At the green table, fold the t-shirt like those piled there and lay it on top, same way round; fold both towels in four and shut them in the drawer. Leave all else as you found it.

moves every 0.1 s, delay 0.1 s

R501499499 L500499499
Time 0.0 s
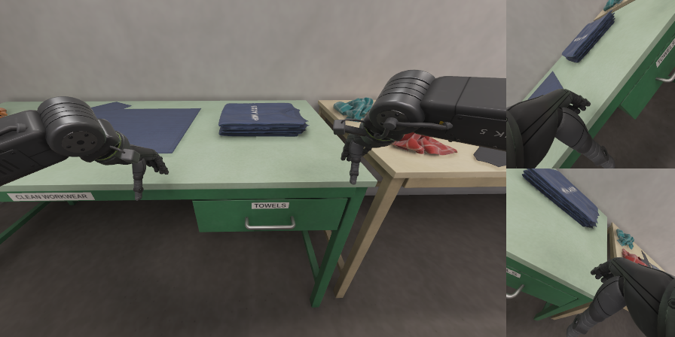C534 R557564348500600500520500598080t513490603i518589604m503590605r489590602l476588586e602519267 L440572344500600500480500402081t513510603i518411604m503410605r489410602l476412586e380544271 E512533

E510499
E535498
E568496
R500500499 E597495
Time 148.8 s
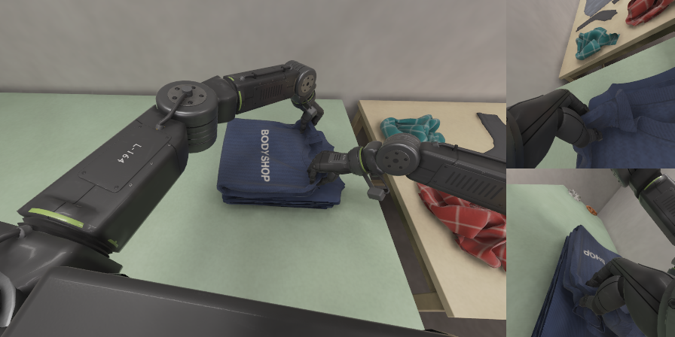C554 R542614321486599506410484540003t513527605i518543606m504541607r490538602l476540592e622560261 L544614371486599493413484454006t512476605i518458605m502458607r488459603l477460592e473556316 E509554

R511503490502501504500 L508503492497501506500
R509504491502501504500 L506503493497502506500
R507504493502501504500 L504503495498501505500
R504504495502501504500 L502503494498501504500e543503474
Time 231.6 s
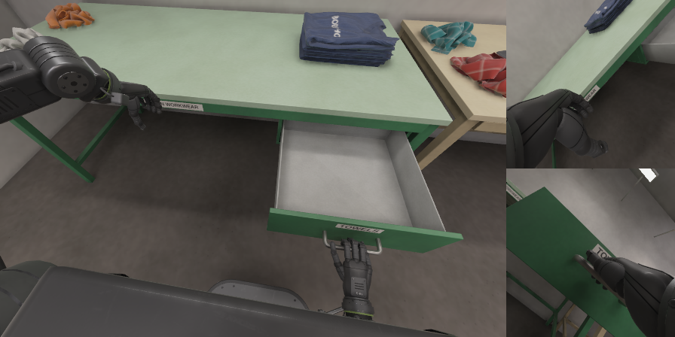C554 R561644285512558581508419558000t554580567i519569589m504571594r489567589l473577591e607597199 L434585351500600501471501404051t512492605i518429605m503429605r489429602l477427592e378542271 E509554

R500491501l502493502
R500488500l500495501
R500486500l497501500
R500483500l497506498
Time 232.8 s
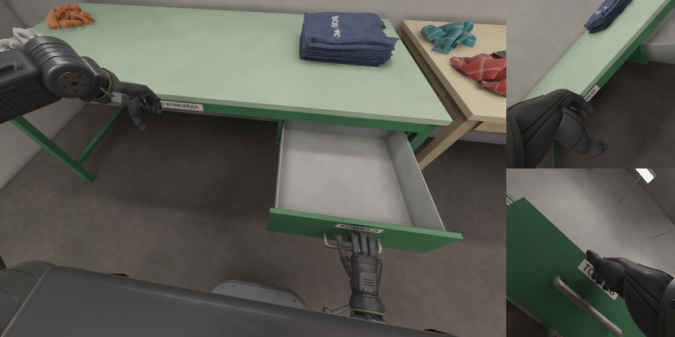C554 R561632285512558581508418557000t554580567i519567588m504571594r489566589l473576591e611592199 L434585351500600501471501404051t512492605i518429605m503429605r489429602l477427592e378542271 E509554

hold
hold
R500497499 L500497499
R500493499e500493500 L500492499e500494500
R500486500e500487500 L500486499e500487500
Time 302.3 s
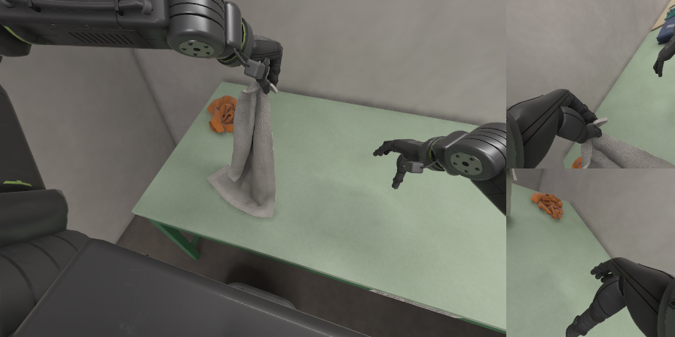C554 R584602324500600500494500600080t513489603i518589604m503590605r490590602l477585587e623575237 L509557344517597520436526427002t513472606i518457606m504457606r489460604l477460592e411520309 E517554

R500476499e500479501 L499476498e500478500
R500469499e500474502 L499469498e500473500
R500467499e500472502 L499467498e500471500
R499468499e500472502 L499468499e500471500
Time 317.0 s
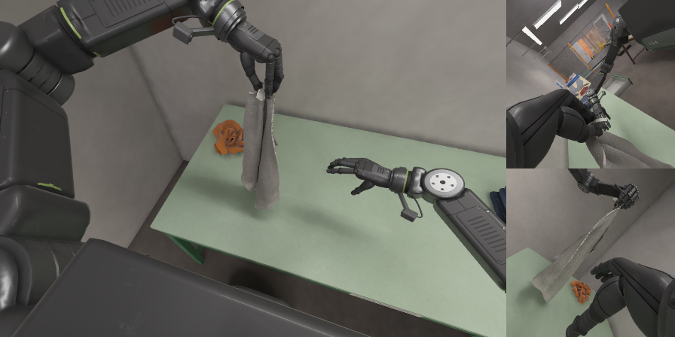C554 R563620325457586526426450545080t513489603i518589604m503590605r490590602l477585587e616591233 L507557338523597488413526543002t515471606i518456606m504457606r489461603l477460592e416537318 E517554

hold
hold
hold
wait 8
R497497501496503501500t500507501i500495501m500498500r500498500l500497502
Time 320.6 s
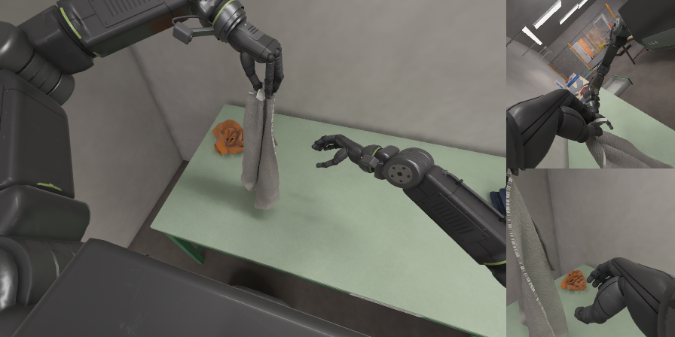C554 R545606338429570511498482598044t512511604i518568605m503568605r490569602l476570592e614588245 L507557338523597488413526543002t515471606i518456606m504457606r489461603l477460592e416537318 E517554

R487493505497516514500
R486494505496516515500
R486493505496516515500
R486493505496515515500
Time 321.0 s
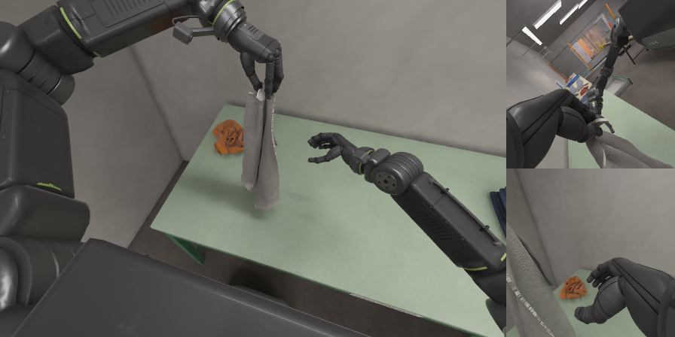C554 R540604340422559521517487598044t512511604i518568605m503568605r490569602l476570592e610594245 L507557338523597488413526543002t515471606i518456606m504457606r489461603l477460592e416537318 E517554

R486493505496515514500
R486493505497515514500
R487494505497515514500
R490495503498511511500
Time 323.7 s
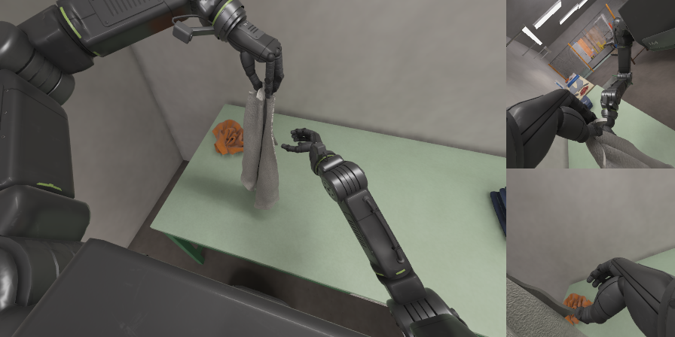C554 R526603349423538551556500583044t512511604i518568605m503568605r490569602l476570592e580617246 L507557338523597488413526543002t515471606i518456606m504457606r489461603l477460592e417537318 E517554

R490501505501501500500
R491501505
R492501505
R491500505e495498509
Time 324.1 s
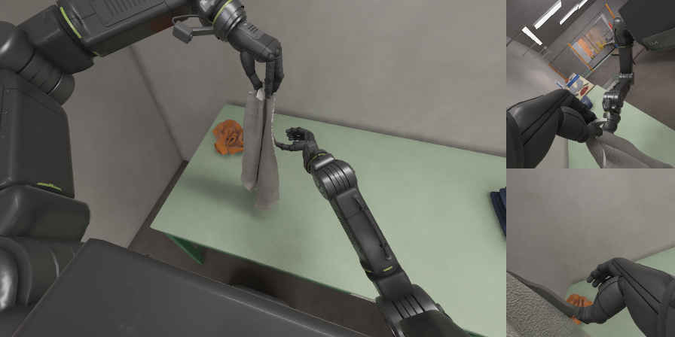C554 R522604351424538552557500582044t512511604i518568605m503568605r490569602l476570592e576618247 L507557338523597488413526543002t515471606i518456606m504457606r489461603l477460592e417537318 E517554

R492500506e498496510
R491500506e501494511
R492500506e501494511
R492500506
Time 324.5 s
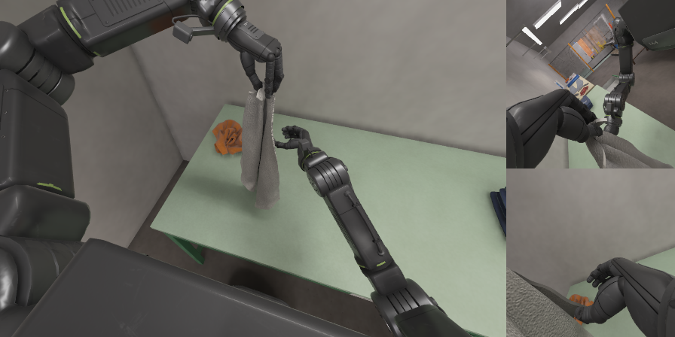C554 R520604353424538553557500582044t512511604i518568605m503568605r490569602l476570592e574617250 L507557338523597488413526543002t515471606i518456606m504457606r489461603l477460592e417537318 E517554

R492500505
R495499504
hold
hold
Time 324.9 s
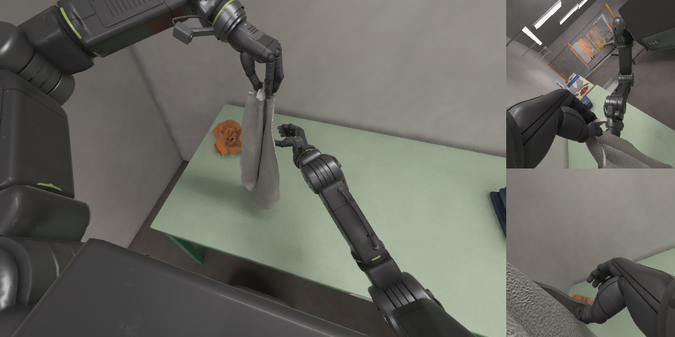C554 R517605355424538553557500582044t512511604i518568605m503568605r490569602l476570592e573616252 L507557338523597488413526543002t515471606i518456606m504457606r489461603l477460592e417537318 E517554

hold
hold
hold
hold
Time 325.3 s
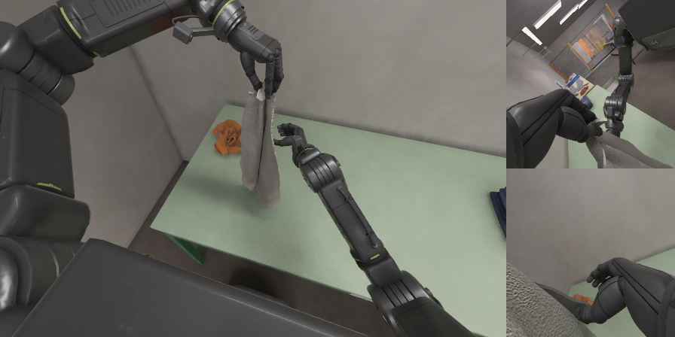C554 R517604356424538553557500582044t512511604i518568605m503568605r490569602l476570592e573616253 L507557338523597488413526543002t515471606i518456606m504457606r489461603l477460592e417537318 E517554

R501499498
hold
hold
hold
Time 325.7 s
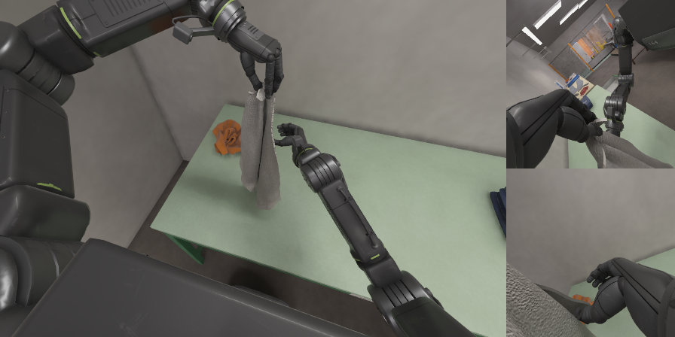C554 R517604356424538553557500582044t512511604i518568605m503568605r490569602l476570592e573616253 L507557338523597488413526543002t515471606i518456606m504457606r489461603l477460592e417537318 E517554

hold
hold
hold
hold
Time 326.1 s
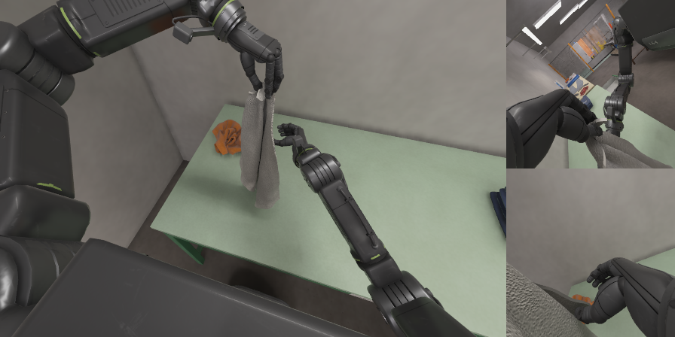C554 R517604356424538553557500582044t512511604i518568605m503568605r490569602l476570592e573616252 L507557338523597488413526543002t515471606i518456606m504457606r489461603l477460592e417537318 E517554

hold
hold
hold
hold
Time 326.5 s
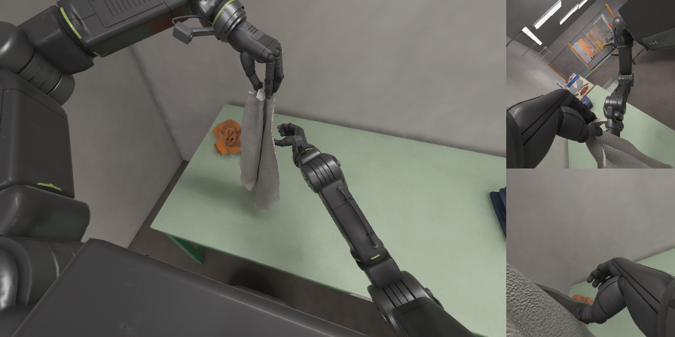C554 R517604356424538553557500582044t512511604i518568605m503568605r490569602l476570592e573616252 L507557338523597488413526543002t515471606i518456606m504457606r489461603l477460592e417537318 E517554

hold
hold
hold
hold
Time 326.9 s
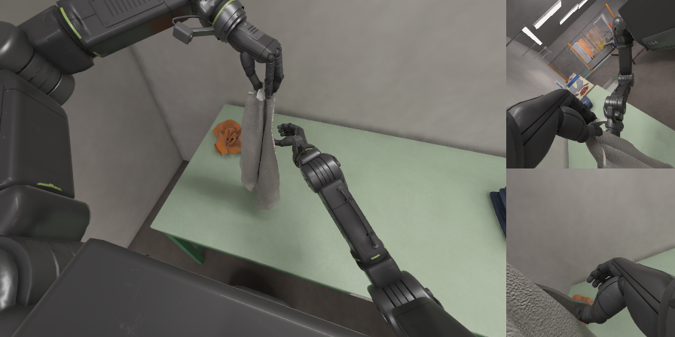C554 R517604356424538553557500582044t512511604i518568605m503568605r490569602l476570592e573616252 L507557338523597488413526543002t515471606i518456606m504457606r489461603l477460592e417537318 E517554

hold
hold
hold
hold
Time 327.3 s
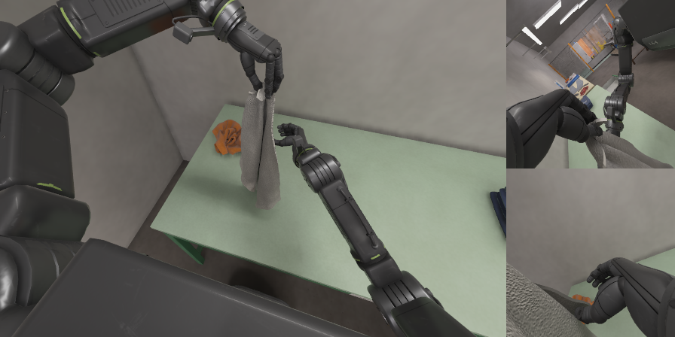C554 R517604356424538553557500582044t512511604i518568605m503568605r490569602l476570592e573616252 L507557338523597488413526543002t515471606i518456606m504457606r489461603l477460592e417537318 E517554

hold
hold
hold
hold
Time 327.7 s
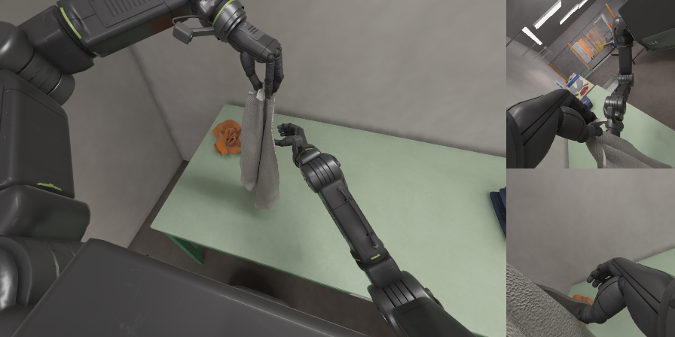C554 R517604356424538553557500582044t512511604i518568605m503568605r490569602l476570592e573616252 L507557338523597488413526543002t515471606i518456606m504457606r489461603l477460592e417537318 E517554

hold
hold
hold
hold
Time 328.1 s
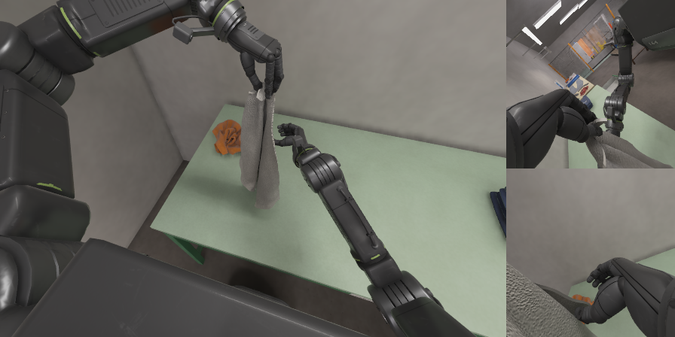C554 R517604356424538553557500582044t512511604i518568605m503568605r490569602l476570592e573616252 L507557338523597488413526543002t515471606i518456606m504457606r489461603l477460592e417537318 E517554

hold
hold
hold
hold
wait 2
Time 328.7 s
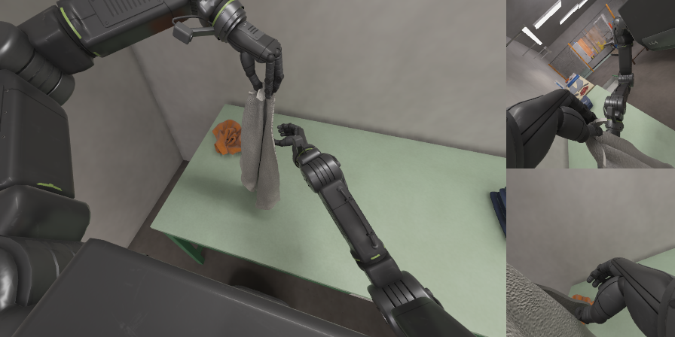C554 R517604356424538553557500582044t512511604i518568605m503568605r490569602l476570592e573616252 L507557338523597488413526543002t515471606i518456606m504457606r489461603l477460592e417537318 E517554

R499499496t500504500i500495500m500496500r500496500l500497500
R498499495t500505500m500495500r500495500l500496500
R497500494t500505500i500495500r500495500
R497500494t500504500i500495500m500495500r500495500l500496500
R497500494t500504500i500495500m500495500r500494500l500496500
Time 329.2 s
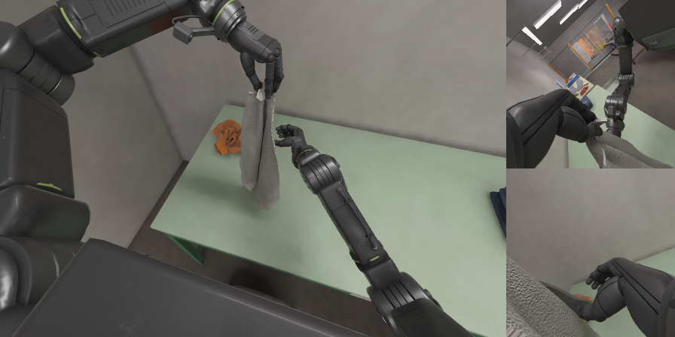C554 R516604355424538553557500582034t513516605i518562605m503563605r490564602l476566592e573617252 L507557338523597488413526543002t515471606i518456606m504457606r489461603l477460592e417537318 E517554

R497499495t500504500i500495500r500494500l500496500
R497499495t500504500i500495500m500495500r500494500l500496500
R497499495t500504500i500495500m500495500r500494500l501495500
R497499495t500504500i500495500r500494500l501495500
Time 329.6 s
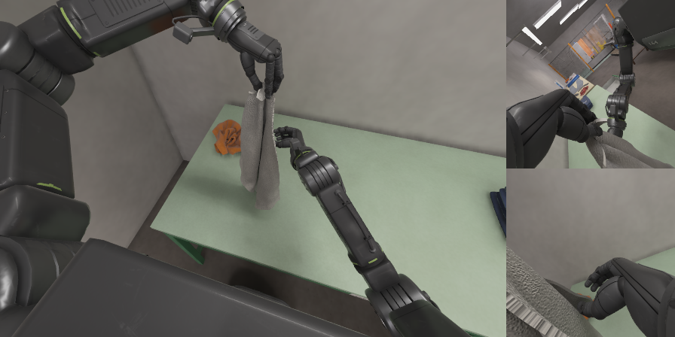C554 R515605354424538553557500582024t513520605i518556605m503557605r490556602l476561592e572617251 L507557338523597488413526543002t515471606i518456606m504457606r489461603l477460592e417537318 E517554

R497499495t500505500i500495500m500495500r500494500l500495500
Rt500505500i500495500m500495500r500494500l500495500
R498499496t500505500i500494500m500495500r500494500l500495500
Rt500505500i500494500m500495500r500494500l500494500
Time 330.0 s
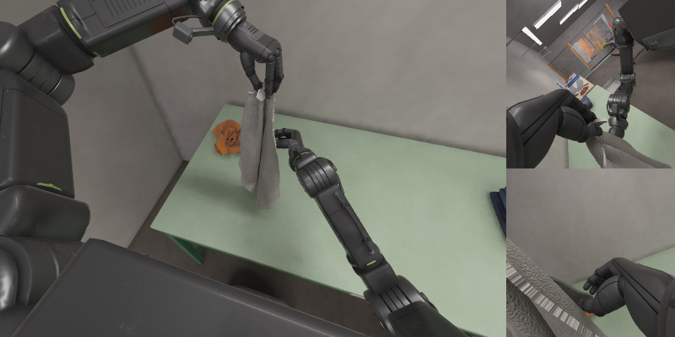C554 R514604353424538553557500582012t513526605i518550606m503551605r490549603l477555592e571618251 L507557338523597488413526543002t515471606i518456606m504457606r489461603l477460592e417537318 E517554

Rt500505500i500494500m500495500r500494499l500494500
Rt500505500i500494500m500495500r500494499l500494500
R500500498t500505500i500494499m500495500r500494500l500494500
Rt500506500i500494498m500495500l500494500
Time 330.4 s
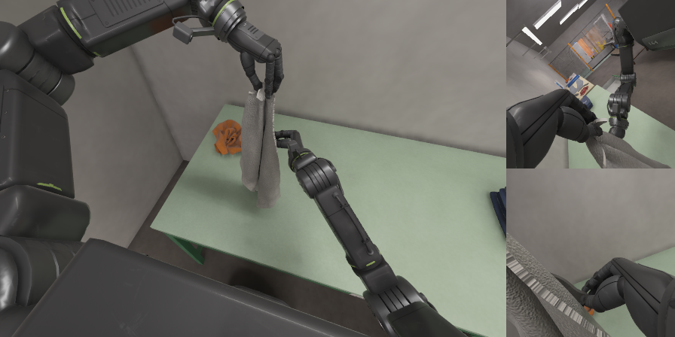C554 R514604352424538553557500582002t513530605i518544606m503545605r490541602l477548592e571618250 L507557338523597488413526543002t515471606i518456606m504457606r489461603l477460592e417537318 E517554

Rt500507499i499494498m500495500l500494500
Rt500507499m500494500l501495499
Rt501513496i498493498m500497498
Rt503528488i498485494m501493496
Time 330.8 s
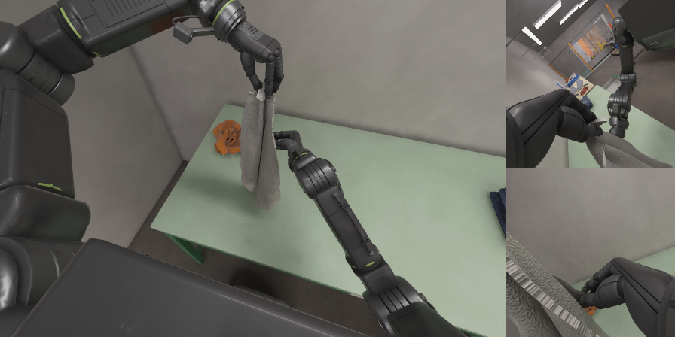C554 R514605352424538553557500582000t512530606i518544606m503542607r490538602l477541592e571618250 L507557338523597488413526543002t515471606i518456606m504457606r489461603l477460592e417537318 E517554

Rt506541477i497477488m501489493
Rt507543474i497476487m501488493
hold
hold
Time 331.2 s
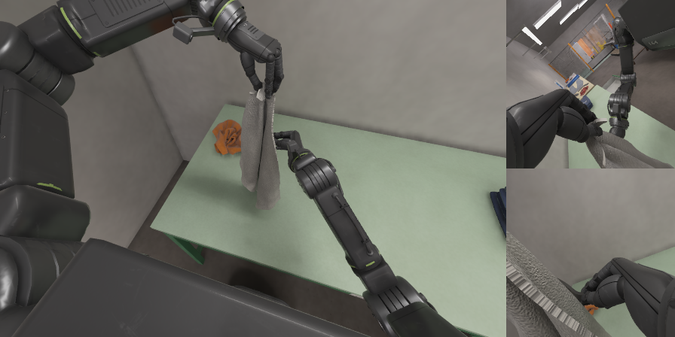C554 R514605352424538553557500582000t512534605i518542605m504543606r490538602l477540591e571618250 L507557338523597488413526543002t515471606i518456606m504457606r489461603l477460592e417537318 E517554

hold
R502499499
R506497500
R510495502
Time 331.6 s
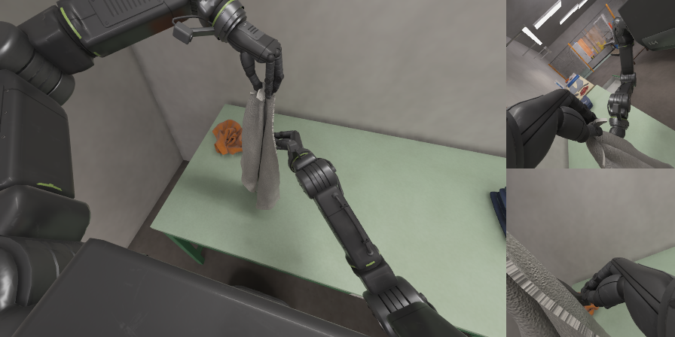C554 R514605352424538553557500582000t512535605i519542605m504543606r490538602l477540591e571618250 L507557338523597488413526543002t515471606i518456606m504457606r489461603l477460592e417537318 E517554

R514494503
R516493503
R517493504
R517493504
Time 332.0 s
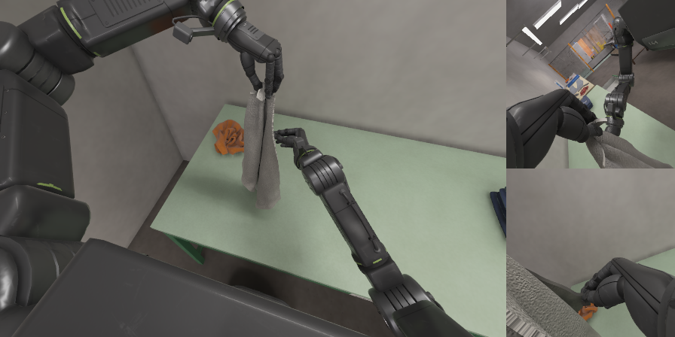C554 R518603354424538553557500582000t512535605i519542605m504543606r490538602l477540591e573617251 L507557338523597488413526543002t515471606i518456606m504457606r489461603l477460592e417537318 E517554

R517493504
R516493504
R512495502
hold
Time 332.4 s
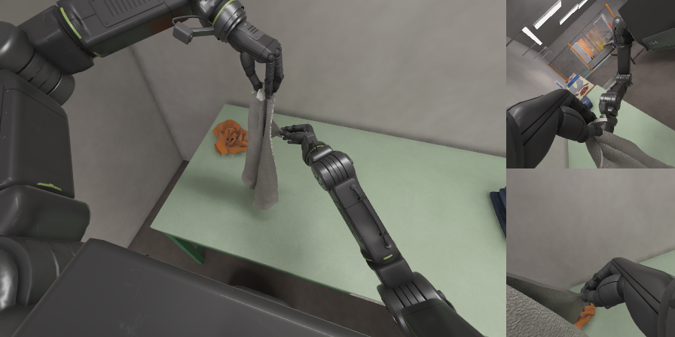C554 R523601355424538553557500582000t512535605i519542605m504543606r490538602l477540591e577615252 L507557338523597488413526543002t515471606i518456606m504457606r489461603l477460592e417537318 E517554

hold
hold
hold
hold
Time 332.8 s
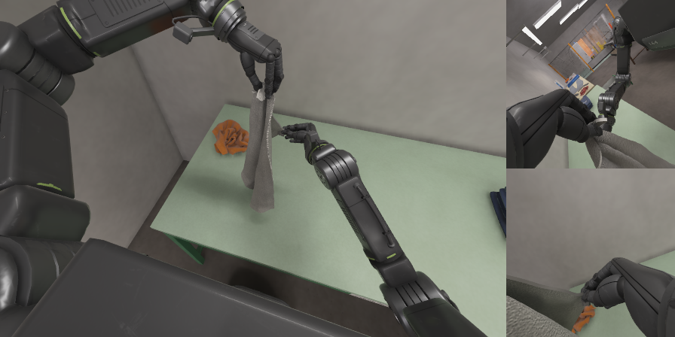C554 R524601356424538553557500582000t512535605i519542605m504543606r490538602l477540591e578614252 L507557338523597488413526543002t515471606i518456606m504457606r489461603l477460592e417537318 E517554

hold
hold
hold
hold
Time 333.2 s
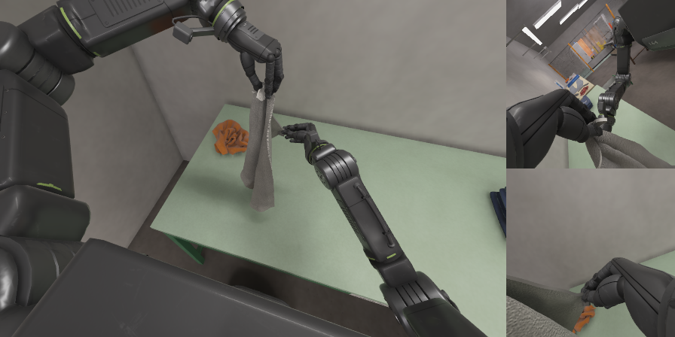C554 R524601356424538553557500582000t512535605i519542605m504543606r490538602l477540591e578614252 L507557338523597488413526543002t515471606i518456606m504457606r489461603l477460592e417537318 E517554

hold
hold
hold
hold
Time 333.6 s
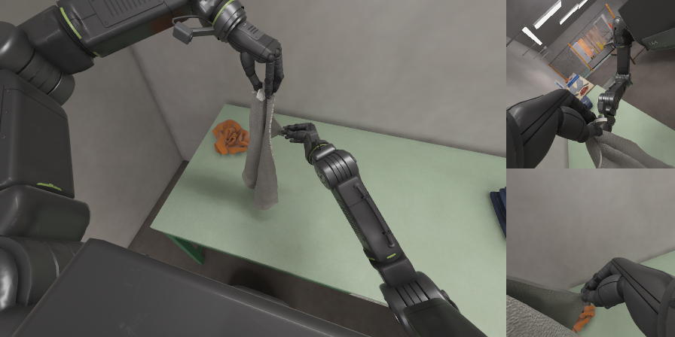C554 R524601356424538553557500582000t512535605i519542605m504543606r490538602l477540591e578614252 L507557338523597488413526543002t515471606i518456606m504457606r489461603l477460592e417537318 E517554

hold
hold
hold
hold
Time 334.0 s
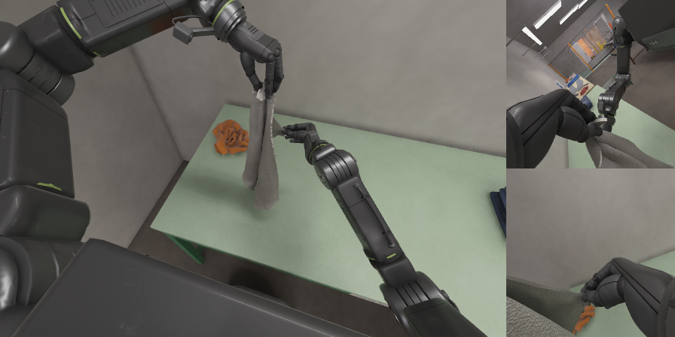C554 R524601356424538553557500582000t512535605i519542605m504543606r490538602l477540591e578614252 L507557338523597488413526543002t515471606i518456606m504457606r489461603l477460592e417537318 E517554

hold
hold
hold
hold
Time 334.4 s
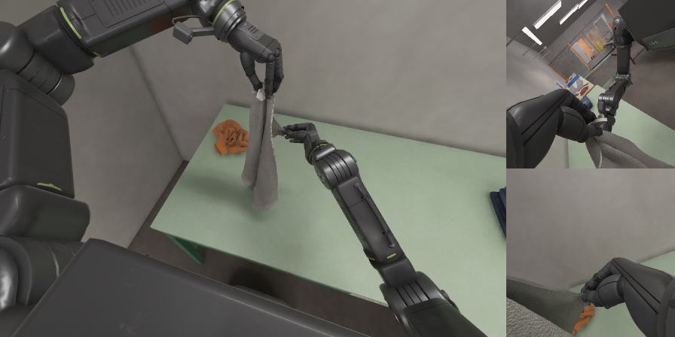C554 R524601356424538553557500582000t512535605i519542605m504543606r490538602l477540591e578614252 L507557338523597488413526543002t515471606i518456606m504457606r489461603l477460592e417537318 E517554

hold
hold
hold
hold
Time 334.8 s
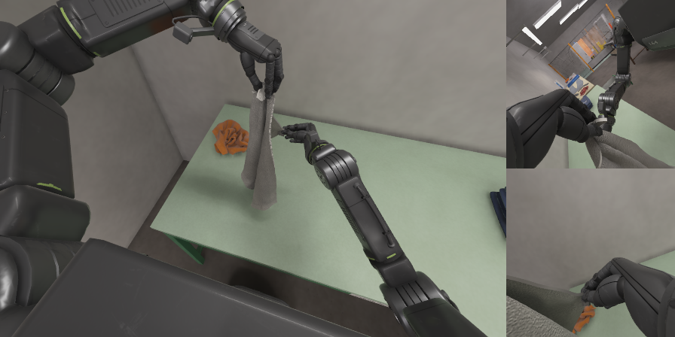C554 R524601356424538553557500582000t512535605i519542605m504543606r490538602l477540591e578614252 L507557338523597488413526543002t515471606i518456606m504457606r489461603l477460592e417537318 E517554

hold
hold
hold
hold
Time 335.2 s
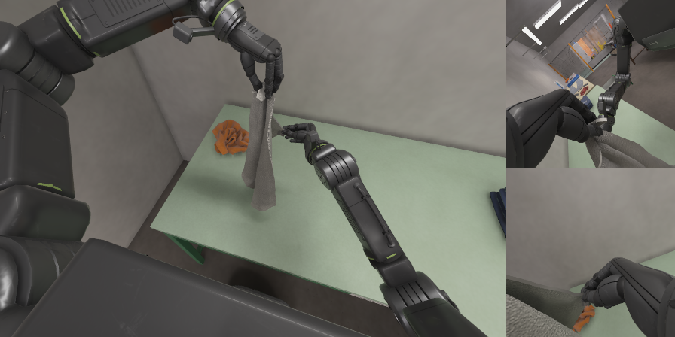C554 R524601356424538553557500582000t512535605i519542605m504543606r490538602l477540591e578614252 L507557338523597488413526543002t515471606i518456606m504457606r489461603l477460592e417537318 E517554

hold
hold
hold
hold
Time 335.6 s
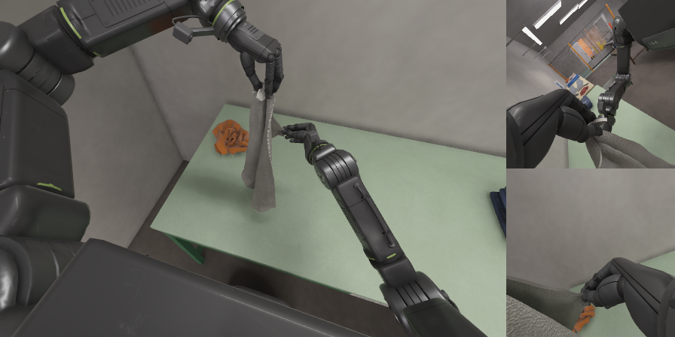C554 R524601356424538553557500582000t512535605i519542605m504543606r490538602l477540591e578614252 L507557338523597488413526543002t515471606i518456606m504457606r489461603l477460592e417537318 E517554

hold
hold
hold
hold
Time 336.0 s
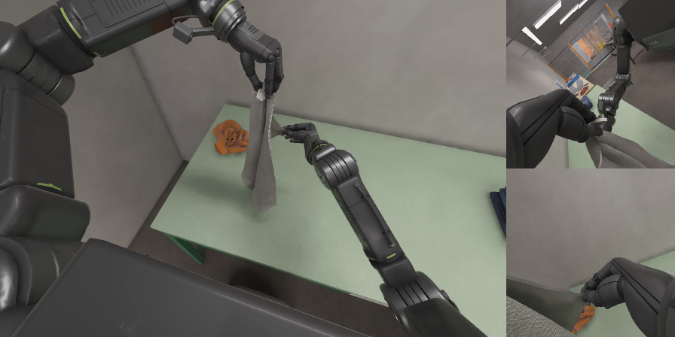C554 R524601356424538553557500582000t512535605i519541605m504543606r490538602l477540591e578614252 L507557338523597488413526543002t515471606i518456606m504457606r489461603l477460592e417537318 E517554

hold
hold
R501498499500499500500
R504493501499495496500e516487511 L502500495
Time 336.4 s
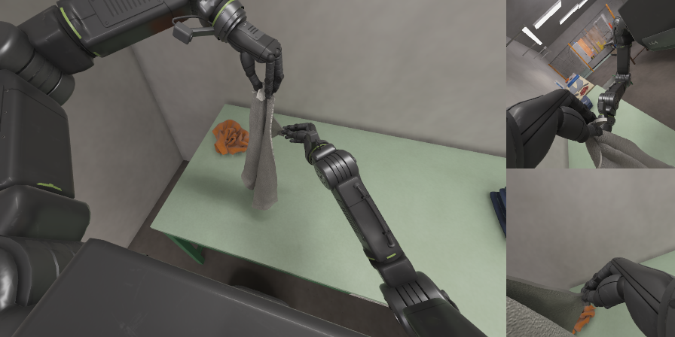C554 R524601356424538553557500582000t512535605i519541605m504543606r490538602l477540591e578614252 L507557338523597488413526543002t515471606i518456606m504457606r489461603l477460592e417537318 E517554

R507487504498491492500e528476519 L503500492501499501500
R510483505497488489500 L505500489501498501500
R511480506496486488500 L505499488501498502500
R511479505496485487500 L505499488501498502500
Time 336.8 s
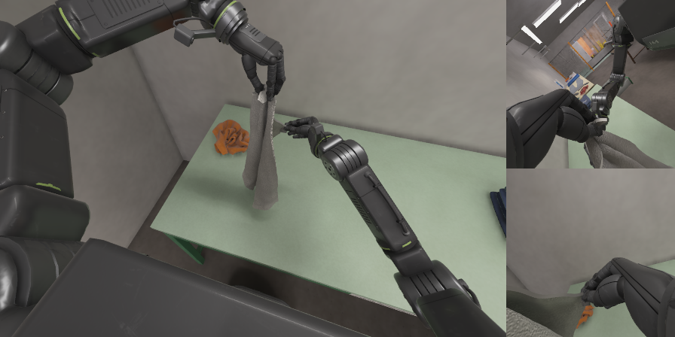C554 R525597357423545545549497587000t512535605i519542605m504543606r490538602l477540591e585609257 L508558336522597489413525542002t515471606i518456606m504457606r489461603l477460592e416537317 E517554

R511479506496485487500 L505499488501498502500
R510479505496485487500 L505500488501498502500
R510479505496485487500 L505500488
R510479505496485487500 L506500488501498502500
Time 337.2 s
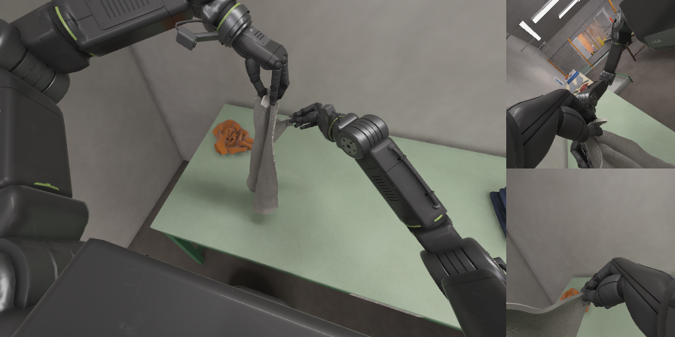C554 R528592359424557530534495594000t512536605i519542605m504543606r490538602l477540591e593598264 L509558333521597490411523540002t514471606i518456606m504457606r489461603l477460592e416536317 E517554

R510479505496485487500 L506500488
R509480505496485487500 L506500488501498502500
R509480505497485487500 L506500488501498502500e501493499
R508481504497485487500 L506500488501498502500
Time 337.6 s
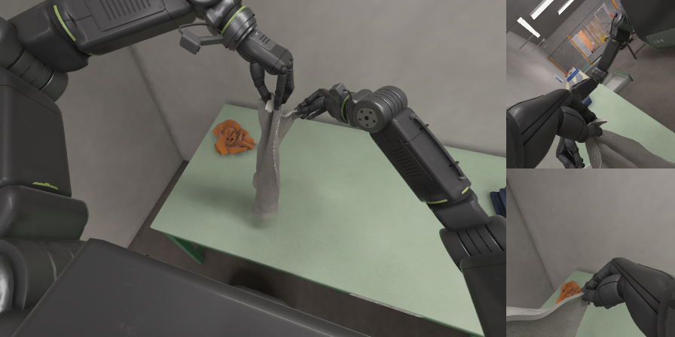C554 R532586360429569516518496598000t512536605i519542605m504544606r490538602l477540591e598586270 L511558330519598491410521539002t514471606i518456606m504457606r489461603l477460592e416535317 E517554

R508480504497485487500 L506500488501498502500
R507481503496485487500 L506500488
R507481503497485487500 L506500489501498502500
R506482503499485488500 L507500489
